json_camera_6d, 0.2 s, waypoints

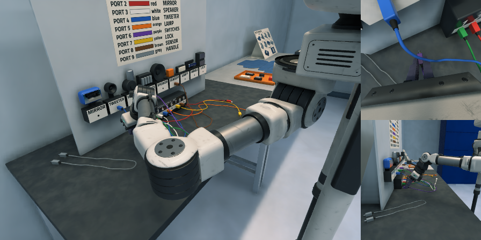R -194 42 856, -34 54 77, 75 -33 57, 12. Base. Camera 497, -4 -88 -47
{"arm": {"position": [-0.194, 0.042, 0.856], "rotation": [-0.559, -0.776, 0.291, 0.755, -0.331, 0.566], "gripper": 0.012}, "base": [0.000, 0.000, 0.000]}

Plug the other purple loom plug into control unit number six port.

{"arm": {"position": [-0.178, 0.040, 0.838], "rotation": [-0.570, -0.771, 0.283, 0.743, -0.337, 0.578], "gripper": 0.000}, "base": [0.000, 0.000, 0.000]}
